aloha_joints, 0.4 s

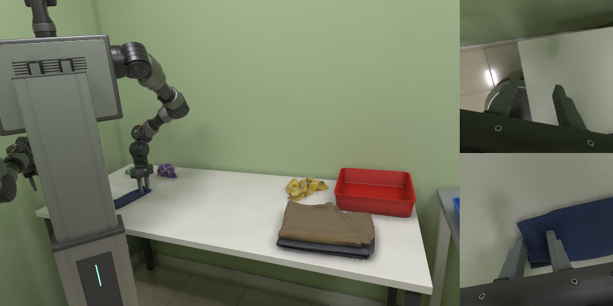R joints 49 36 -97 87 -54 -28 101, 387 -254 15, -3 4 -100, -55 84 5, 30. L joints -1 2 -13 112 -8 -99 42, 426 181 132, 21 -1 -98, 34 -94 8, 50. Torso joints 932. Base. Camera -1159 -72 636, 88 -38 -30, -42 -91 -8
[-0.018, 0.027, -0.233, 1.947, -0.143, -1.719, 0.726, 0.46, 0.856, 0.620, -1.699, 1.526, -0.938, -0.487, 1.755, 0.27, 0.932, 0.000, 0.000, 0.000]

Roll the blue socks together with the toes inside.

[-0.016, 0.027, -0.234, 1.946, -0.143, -1.720, 0.726, 0.46, 0.848, 0.610, -1.700, 1.533, -0.940, -0.505, 1.767, 0.16, 0.932, 0.000, 0.000, 0.000]
